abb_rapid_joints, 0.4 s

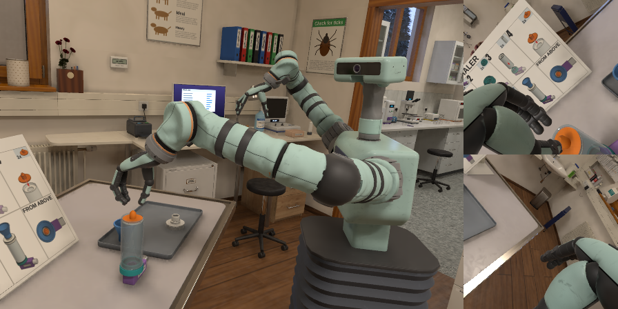R joints 126 73 -71 119 -117 112 -142, 381 -138 322, 0 0 -100, 100 0 0, 81, tips 13 -10 103, 18 89 104, 3 90 105. L joints 84 80 -62 75 109 -77 39, 598 419 192, 3 -1 -100, -100 0 -3, 18, tips 13 -24 105, 18 -55 106, 3 -55 105. Torso joints 298. Base. Camera 364 1076 471, 6 -97 -24, -99 -8 9
T_ROB_R: MoveAbsJ [126.3,73.5,-71.1,119.1,-117.0,112.3,-141.6], vmax, fine, tool0;
T_ROB_R: g_MoveTo 80.6;
T_ROB_R: Set_thumb [12.6,-10.3,103.3];
T_ROB_R: Set_index [17.8,89.0,104.3];
T_ROB_R: Set_middle [3.4,89.6,105.3];
T_ROB_L: MoveAbsJ [83.9,79.9,-62.2,75.5,109.3,-77.4,39.1], vmax, fine, tool0;
T_ROB_L: g_MoveTo 18.3;
T_ROB_L: Set_thumb [13.2,-24.0,104.6];
T_ROB_L: Set_index [18.2,-54.9,105.5];
T_ROB_L: Set_middle [3.3,-54.9,105.3];
Set_torso [297.7];
Set_base [0.0,0.0,0.0];

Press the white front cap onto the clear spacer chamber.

T_ROB_R: MoveAbsJ [126.4,73.5,-71.1,119.0,-117.0,112.5,-141.8], vmax, fine, tool0;
T_ROB_L: MoveAbsJ [86.1,80.4,-66.1,78.6,107.7,-76.1,44.3], vmax, fine, tool0;
T_ROB_L: g_MoveTo 35.3;
T_ROB_L: Set_thumb [13.2,-13.0,104.6];
T_ROB_L: Set_index [18.2,-64.9,105.5];
T_ROB_L: Set_middle [3.3,-64.9,105.3];
Set_torso [296.8];
